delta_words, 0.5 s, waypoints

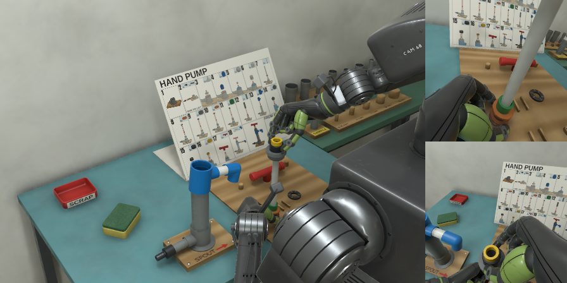R 155 666 1060, -47 81 -35, -59 1 81, 17, tips 15 25 124, 15 69 125, 7 45 63, -10 43 56, -22 42 51. L 148 883 1053, 61 65 45, 59 1 -81, 19, tips 17 -23 124, 15 -69 125, 7 -44 65, -10 -42 58, -22 -41 52. Base. Camera 902, 0 53 85, 100 0 0

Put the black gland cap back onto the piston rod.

R right 1 down 53 near 1 close 15t501509498i501492498m500499501r500500500l501499501 L down 1 tipaway 0 close 15t500493499i501507498m500500500r500500500l501501500 B500500500
